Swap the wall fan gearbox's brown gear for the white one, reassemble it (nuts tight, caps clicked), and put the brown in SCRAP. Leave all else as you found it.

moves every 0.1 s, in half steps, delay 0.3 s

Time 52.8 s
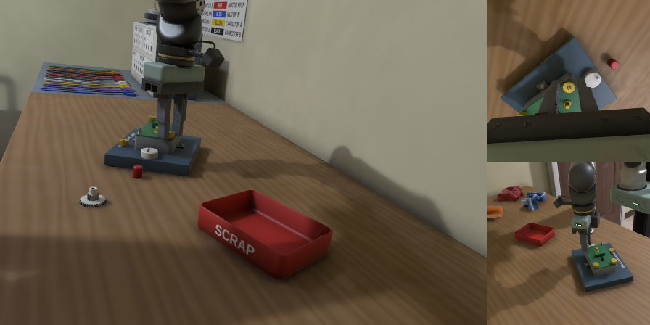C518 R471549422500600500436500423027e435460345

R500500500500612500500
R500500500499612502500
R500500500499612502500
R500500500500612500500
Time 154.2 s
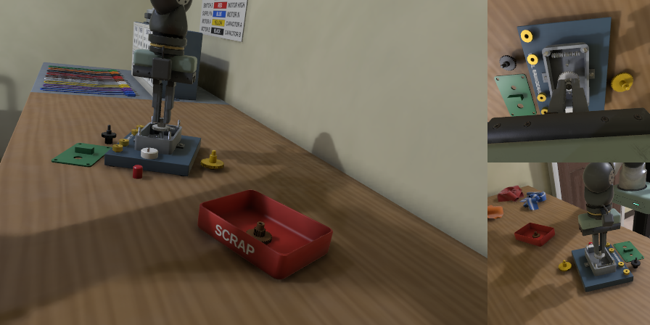C518 R464546436500600500600500499009e404462373

R500510500
R500510500
R500512500
R500514500
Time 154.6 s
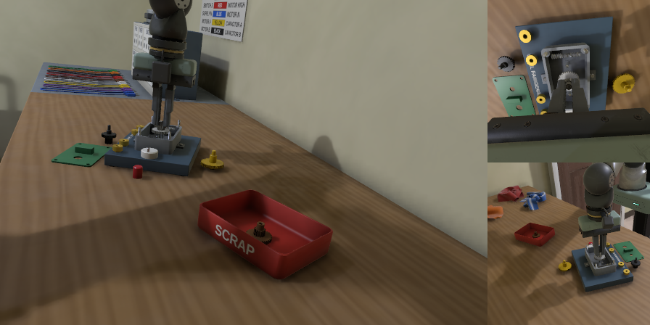C518 R464548436500600500600500499009e404462374

R500510500
R500512500
R500512500
R500510500
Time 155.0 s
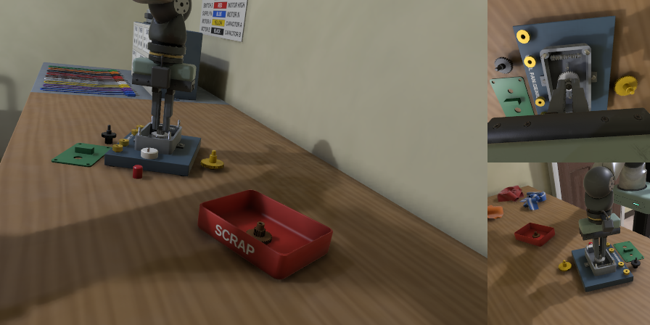C518 R464550436500600500600500499009e404463374

hold
R500502500
hold
hold
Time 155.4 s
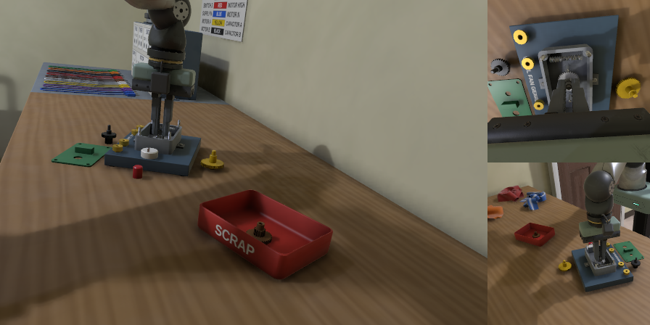C518 R464553436500600500600500499009e404464374

R500502500500500500512
hold
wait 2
R500492500
R500480500
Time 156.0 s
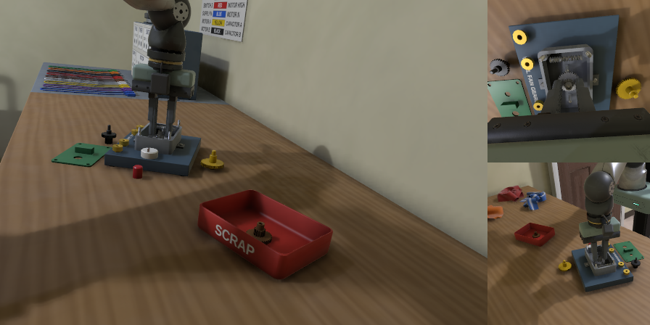C518 R464553436500600500600500499021e404464374

R500470500
R502464501
R492464504
R478472507
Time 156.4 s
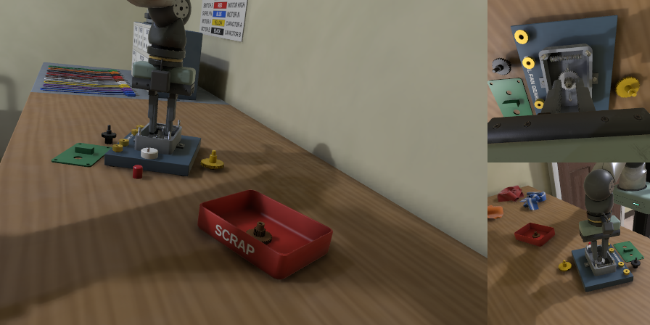C518 R464551436500600500600500499021e404463374

R453482513
R428488519
R414504523
R411530524
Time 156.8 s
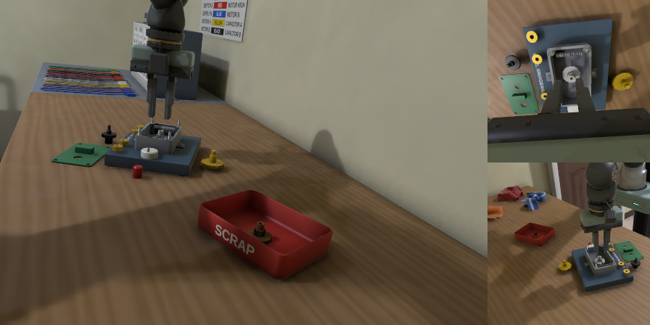C518 R462544436500600500600500499021e402460373

R424544523
R446542515
R470530509
hold
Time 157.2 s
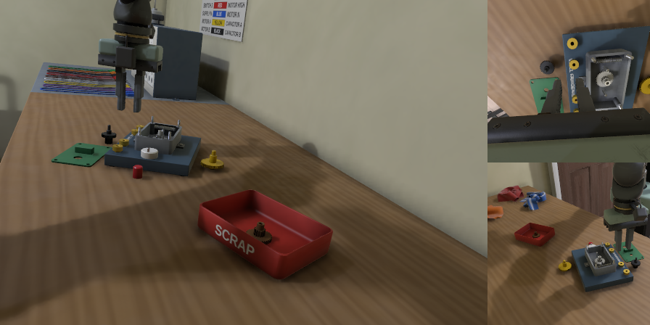C518 R444545441500600500600500499021e391455374

hold
R500498500
hold
hold
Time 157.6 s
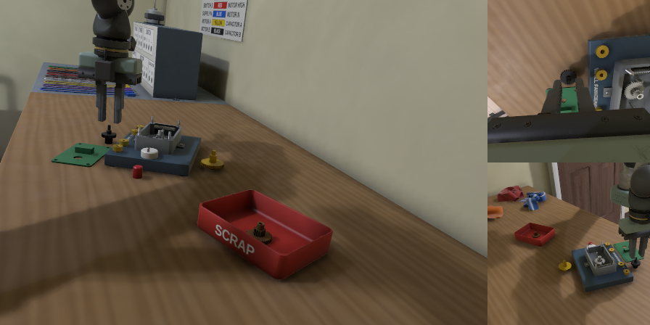C518 R436552443500600500600500499021e388456376

R500518500
R500536500
R500532500
R501518498
hold
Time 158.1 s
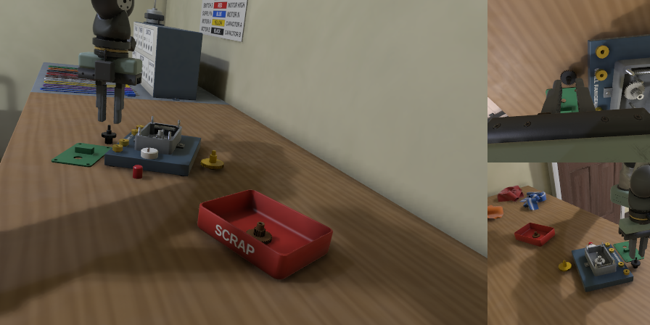C518 R436553443500600500600500499021e388457377

hold
R500500500500500500479
R500500500
hold
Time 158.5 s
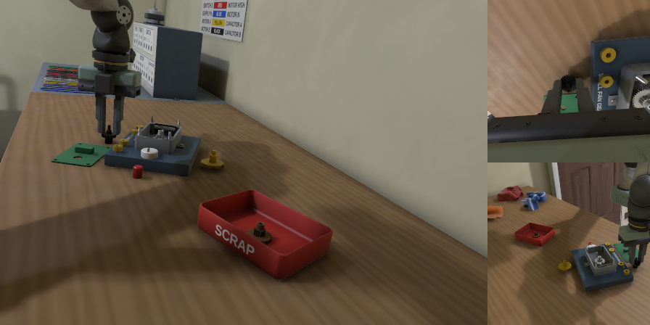C518 R436558443500600500600500499021e388459378

hold
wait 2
R500488500
R500474500
R500464500
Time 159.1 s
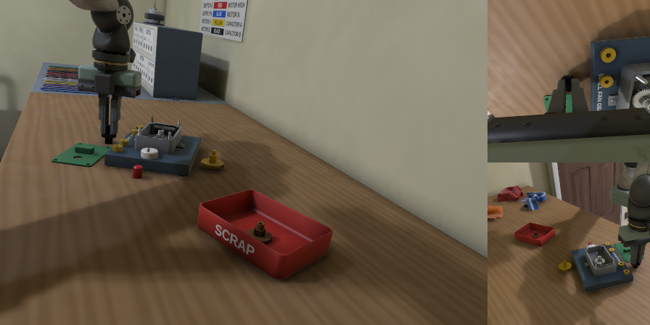C518 R436558443500600500600500499009e388459378

R503462499
R515458499
R532454498
R558442497
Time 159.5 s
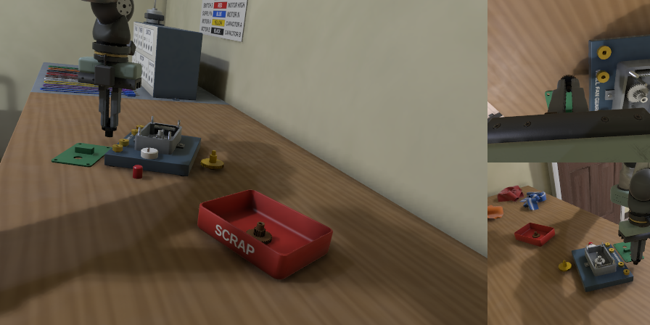C518 R436553443500600500600500499009e388457376

R580436496
R590462495
R586496496
R567514496
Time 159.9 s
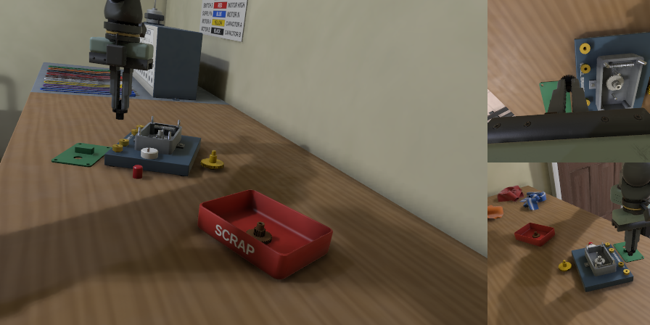C518 R443542443500600500600500499009e391455374

R541518497500500500500
R519520500
R506522500
R500522500
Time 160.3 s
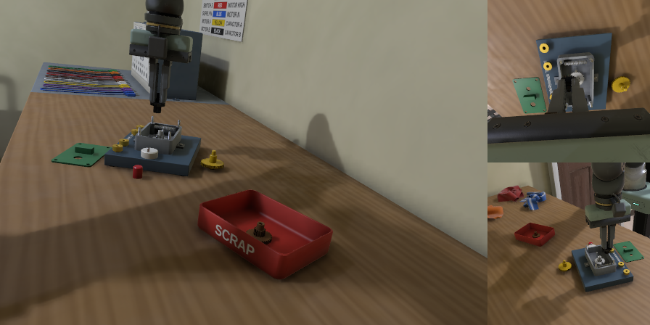C518 R462538442500600500600500499009e403463374

R498520499
R500512500
hold
hold
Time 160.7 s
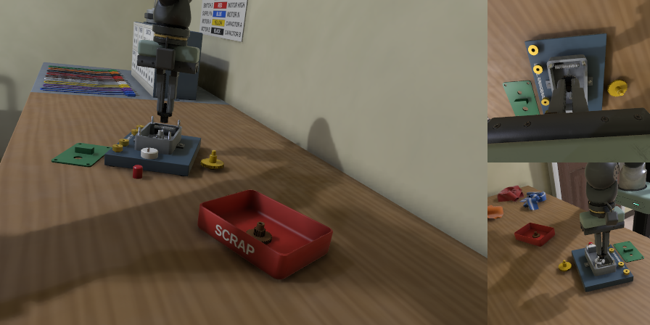C518 R464543442500600500600500499009e406467375

hold
R500500500
R500504500
R500506500
R500510500
R498510499
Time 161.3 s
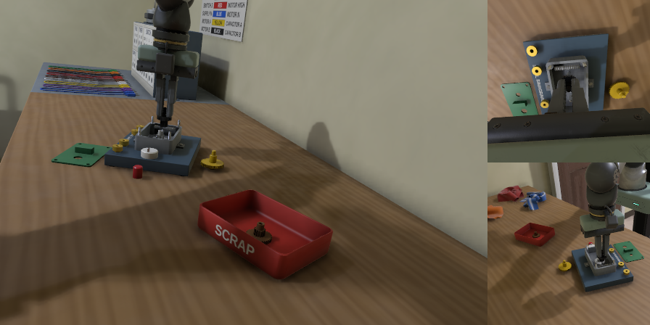C518 R464544442500600500600500499009e406467375

R498510499
R500510500
R500512500
R500512500
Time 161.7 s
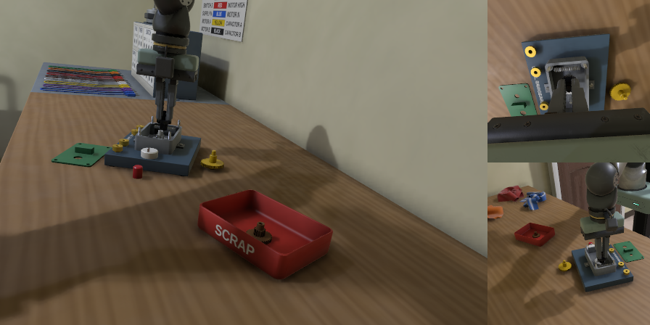C518 R464546442500600500600500499009e406468376

R500510500
R500510500
R500512500
R500510500
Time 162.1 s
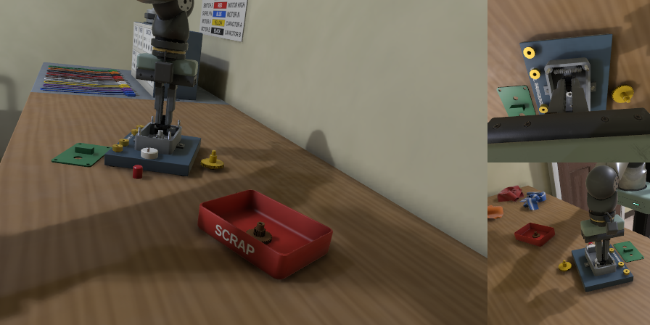C518 R464549442500600500600500499009e406468376

hold
hold
R500502500500500500513
hold
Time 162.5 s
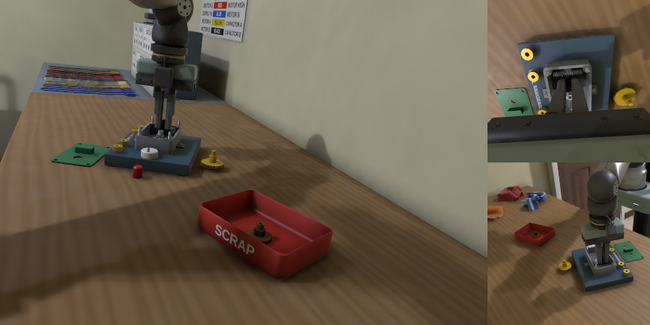C518 R464551442500600500600500499009e406469376

hold
hold
R500488500
R500464500
R508456494
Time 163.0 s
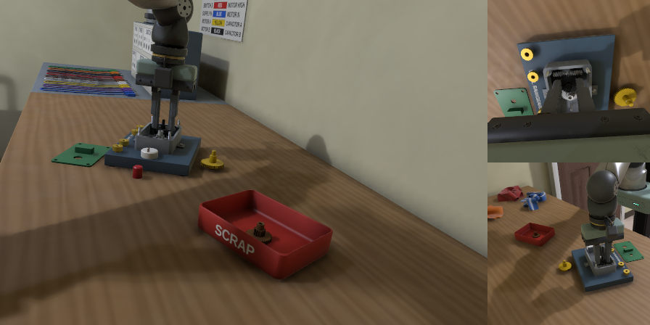C518 R464551442500600500600500499022e406469376

R524468487
R546480476500500500503
R570488463
R587506452
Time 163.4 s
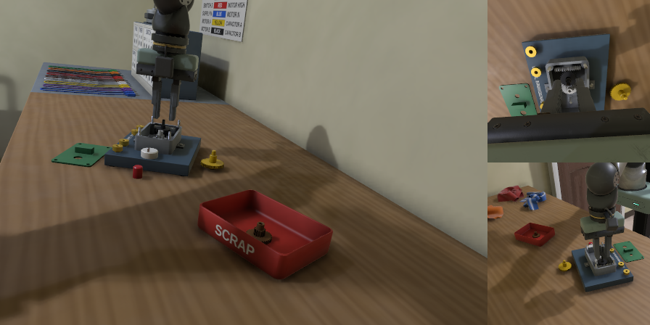C518 R465545441500600500600500499022e406467375

R591532451
R576548458
R552548471
R529532483
